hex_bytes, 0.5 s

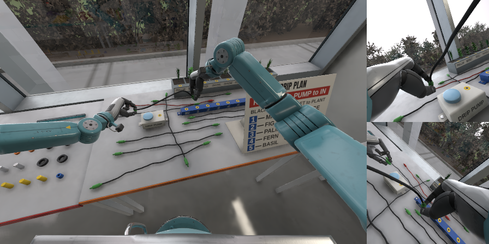R 47 360 451, -13 97 -19, -46 11 88, 2, tips 14 34 125, 16 59 126, 6 44 67. L -232 439 447, 42 75 52, 12 52 -84, 3, tips 14 -33 124, 16 -58 126, 7 -45 66. Base. Head 0 50. Camera 555, 0 76 64, 100 0 0

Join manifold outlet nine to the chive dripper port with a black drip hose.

800800800800800800FF9800800800800800800800800800800800800800800800FFF800800800800800800800800800A214D2780800800
